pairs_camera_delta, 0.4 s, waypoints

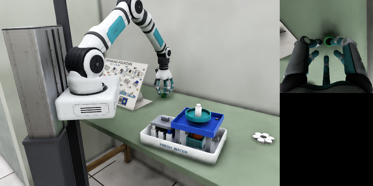R 155 -10 1362, 4 94 34, 84 15 -52, 48, tips 0 -32 147, 30 -10 147, 19 26 147, -19 26 146, -30 -10 146. Base. Camera 506, -4 -94 -34

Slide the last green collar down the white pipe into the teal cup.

position x=+0 y=+0 z=-1 rotation rx=+0.1 ry=+0.0 rz=+0.0 grip=+1 index index_x=+0 index_y=+0 index_z=+0 middle middle_x=+0 middle_y=+1 middle_z=+0 ring ring_x=+0 ring_y=+1 ring_z=+0 little little_x=+0 little_y=+0 little_z=+0 | base forward=+0 left=+25 turn_left=+0.0
